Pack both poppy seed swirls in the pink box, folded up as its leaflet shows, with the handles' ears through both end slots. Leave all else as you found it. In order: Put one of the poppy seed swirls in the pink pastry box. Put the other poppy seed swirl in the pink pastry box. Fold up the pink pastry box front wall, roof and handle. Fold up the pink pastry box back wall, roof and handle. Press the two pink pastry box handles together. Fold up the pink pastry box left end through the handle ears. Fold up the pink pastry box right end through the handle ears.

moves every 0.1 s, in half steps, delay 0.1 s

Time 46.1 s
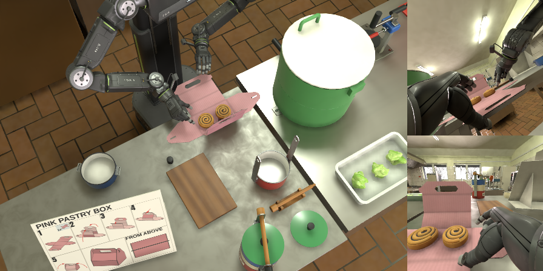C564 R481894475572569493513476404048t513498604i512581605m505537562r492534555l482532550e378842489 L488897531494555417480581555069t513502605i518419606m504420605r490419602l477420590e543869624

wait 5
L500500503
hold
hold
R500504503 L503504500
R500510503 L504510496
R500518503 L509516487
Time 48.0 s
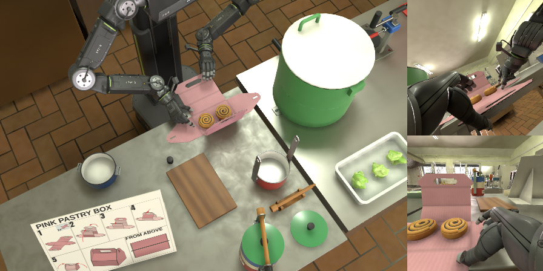C564 R481900476572569493513476404046t517500604i512581605m505537562r492534555l482532550e379845490 L493895523493558419479578558070t512503605i518419606m504420605r490419602l477420590e546868620

Rt495497499 L519416464522500509500e530482473
Rt493497500 L521424459520500507500e531482463
Rt492496500 L521434459516500506500
Rt491496500 L517454469510502504500
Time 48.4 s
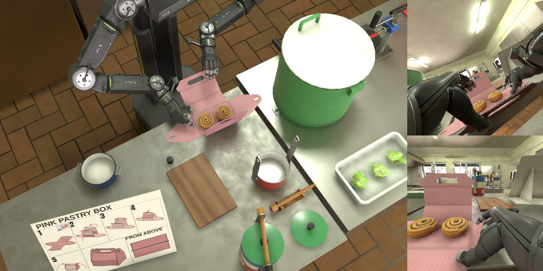C564 R481900476572569493513476404046t518500604i512581605m505537562r492534555l482532550e379845490 L496882517491567426475570567071t512503605i518419606m504420605r490419602l477420590e551865615

Rt490496499 L512472481506502503500t501498500
Rt490496499 L501494499
Rt489495499 L492514515499500499500
Rt488495499 L482542532494500497500
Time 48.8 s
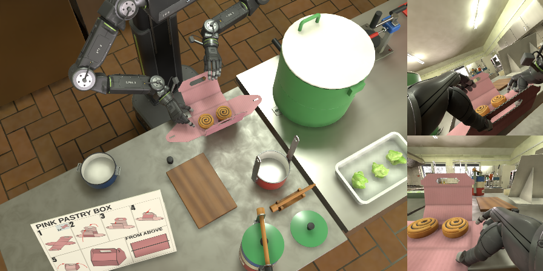C564 R481900475572569493513477404047t518499604i512581605m505537562r492534555l482532550e379845490 L498879514489569429475567570070t513503604i518419606m504420605r490419602l477420590e552864614

R500502503t488495498 L474566547491500498500
R500494503t487495498 L468574547490500496500t500498500e466522537
R500486500499498501500t486495498 L465570539
R497482489503490503500t486495498 L460550518494500497500
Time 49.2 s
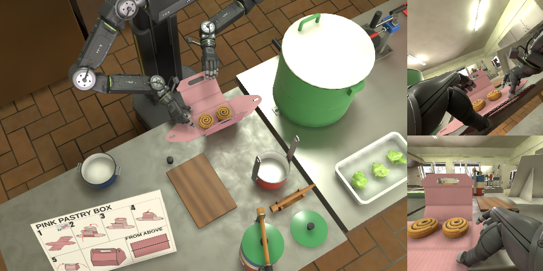C564 R481899476572569493513477404047t514499604i512581605m505537562r492534555l482532550e379844490 L494888520490566426476571566069t513501604i518419606m504420605r490419602l477420590e547867620

R495484476510482504500t490496498 L452532500t500501500
R495490461516474506500t493498498 L445516483
R495498449522466506500t500500499 L441506473
R493504445525464509500t507503501 L437502468
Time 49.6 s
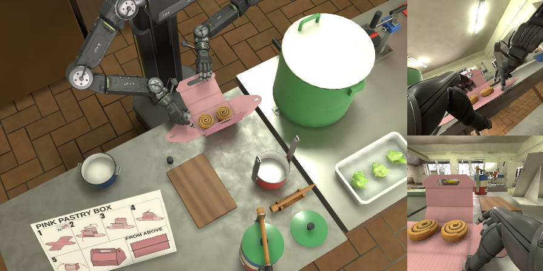C564 R481898472571571504523483404052t503494602i512581605m505537562r492534555l482532550e377838487 L487893520491565425476572565069t513502604i518419606m504420605r490419602l477420590e541872617

R492508447526464507500t509503502 L436500466e452528454
R494512456520472505500 L439500466
R496516472514480502500t504501501 L443498468
R498518485 L455498473
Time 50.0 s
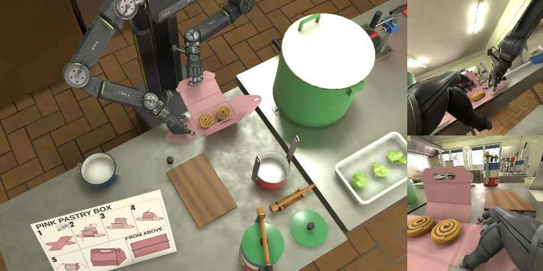C564 R480900464566571526541496409049t511497603i512581605m505537562r492534555l482532550e378833484 L477894514491565425476572565069t513502604i518419606m504420605r490419602l477420590e533877610

R500516494 L466498480
R500512500 L480498490
Rt498501500
R502506504499500501500
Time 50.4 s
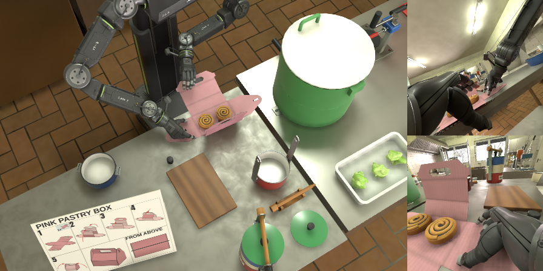C564 R479902463564570530544498410049t516497604i512581605m505537562r492534555l482532550e379833484 L471894511491565425476572565069t513502604i518419606m504420605r490419602l477420590e529878607

Rt497501500
Rt496502500
hold
Ri500500499 L503498500500502500500t500503500i500497500m500497500r500498500l500497499
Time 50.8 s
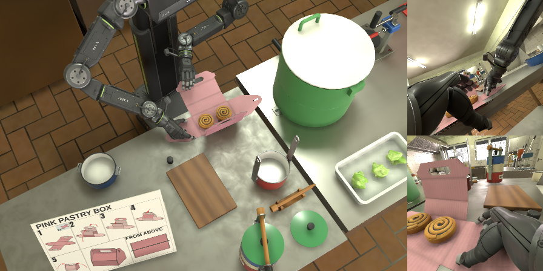C564 R479902463564571530544499410049t517497604i513581605m505537562r492534555l482532550e379833484 L471894511491565425476572565069t513502604i518419606m504420605r490419602l477420590e528878607

Rt495502499 L511494494500508500500t500508499i500492499m500492500r500494500l500494497
Rt494502499 L519488485501516499500t500508499m500491500l500494497
Rt493502500l501501499 L523476475504526498500i500496499r500495500l500495497
Rt491502500 L521460468508532500500r500496500e569464460
